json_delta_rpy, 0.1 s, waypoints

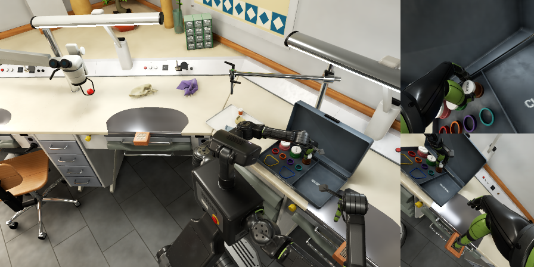R 354 -312 246, -1 0 -100, 95 33 0, 96, tips 15 -12 123, 21 106 124, 4 106 125, -13 107 122, -28 104 102. L 603 28 60, -1 0 -100, -99 -13 1, 30, tips 16 -23 125, 24 -68 126, 6 -68 126, -10 -43 56, -22 -42 51. Base. Camera -346 -494 1235, 33 62 -71, 85 -53 -6

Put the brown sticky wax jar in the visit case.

{"right": {"position": {"x": 0.2, "y": 0.0, "z": -0.3}, "rotation": {"roll": -0.1, "pitch": -0.1, "yaw": 0.0}}, "left": {"position": {"x": 0.4, "y": 0.4, "z": 0.9}, "rotation": {"roll": 0.2, "pitch": 0.1, "yaw": -0.2}, "grip": 0.40, "thumb": {"thumb_x": 0.0, "thumb_y": 5.2, "thumb_z": 0.2}, "index": {"index_x": 0.1, "index_y": -4.5, "index_z": 0.3}, "middle": {"middle_x": 0.0, "middle_y": -4.3, "middle_z": 0.1}, "ring": {"ring_x": -0.1, "ring_y": -0.3, "ring_z": -0.3}, "little": {"little_x": 0.7, "little_y": 1.0, "little_z": 0.7}}, "base": {"forward": 0.1, "left": -0.1, "turn_left": 0.0}}
